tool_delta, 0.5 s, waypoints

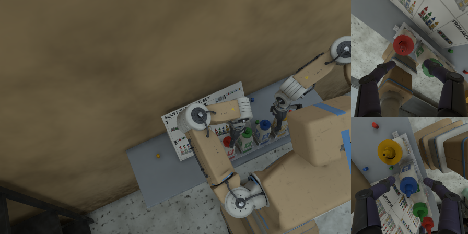R 296 1280 583, -1 100 1, -2 1 -100, 56, tips 0 -37 146, 0 36 146. L 110 1276 507, 0 100 0, 43 0 90, 56, tips 0 37 146, 0 -36 146. Base. Camera 2286, -11 89 44, 99 13 0

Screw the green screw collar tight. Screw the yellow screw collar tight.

R524494497500500386501t500499500i500500500 L482515499501500385501t500500500i500500500
